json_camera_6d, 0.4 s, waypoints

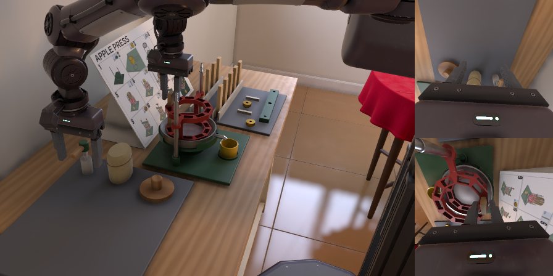R -101 -117 1079, -4 84 54, -95 -20 23, 24. L -275 42 844, -5 83 55, -97 -17 18, 74. Base. Camera 663, 5 -84 -55
{"right": {"position": [-0.101, -0.117, 1.079], "rotation": [-0.296, 0.509, -0.808, -0.954, -0.197, 0.226], "gripper": 0.024}, "left": {"position": [-0.275, 0.042, 0.844], "rotation": [-0.242, 0.523, -0.818, -0.969, -0.174, 0.175], "gripper": 0.074}, "base": [0.000, 0.000, 0.000]}

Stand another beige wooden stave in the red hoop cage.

{"right": {"position": [-0.098, -0.147, 1.067], "rotation": [-0.296, 0.509, -0.808, -0.954, -0.197, 0.225], "gripper": 0.024}, "left": {"position": [-0.275, 0.042, 0.844], "rotation": [-0.241, 0.522, -0.818, -0.969, -0.174, 0.175], "gripper": 0.074}, "base": [0.000, 0.000, 0.000]}
